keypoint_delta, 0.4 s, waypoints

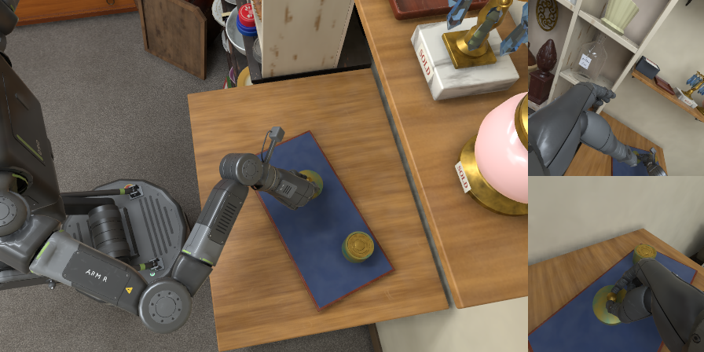R 115 946 368, 36 82 45, 78 0 -62, 4, tips 15 33 124, 16 60 125, 7 44 65, -9 41 58, -21 40 52. L -264 493 678, 69 36 -63, -69 6 -72, 96, tips 15 12 123, 21 -106 124, 4 -106 125, -13 -107 122, -28 -104 102. Camera 1041, 1 93 37, 100 -1 0

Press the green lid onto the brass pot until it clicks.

R547486427519499487509499488t501512496i502487495m500501498r499501499l500501499 L500500499
